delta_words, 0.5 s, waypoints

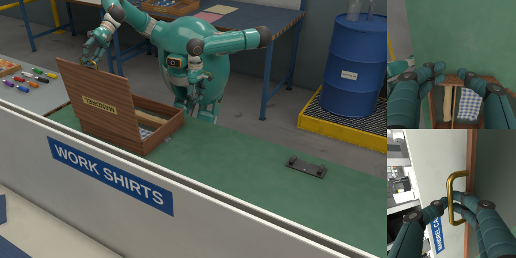R -428 563 1333, -45 58 -68, 31 82 49, 0, tips 0 -11 146, 12 6 147, -12 6 147. L -1 767 1383, 1 100 1, -55 1 -84, 18, tips 0 18 146, 12 -17 147, -12 -17 147. Base. Camera 983, -1 56 83, 100 2 0

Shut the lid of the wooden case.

R right 63 down 5 away 95 tipaway 2 tipright 2t500528483i500478488m500481490 L away 1 tipaway 0 close 1t500500500i500500500m500500500 B500500500
